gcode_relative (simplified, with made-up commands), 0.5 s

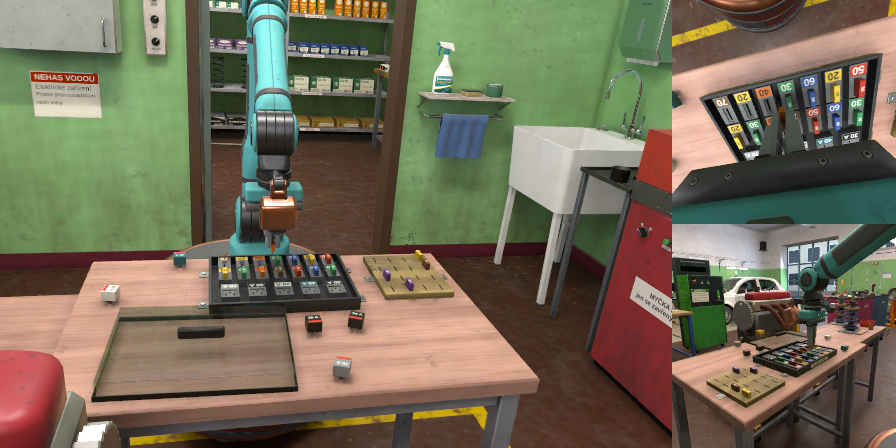R 470 -220 76, 1 1 -100, 45 89 1, 7. Camera 1367 -803 532, -72 60 -36, 62 78 7

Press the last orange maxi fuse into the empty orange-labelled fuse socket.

G91 G1 X-4.7 Y-6.1 Z-14.0 A0.0 B0.0 C0.0 S0.0
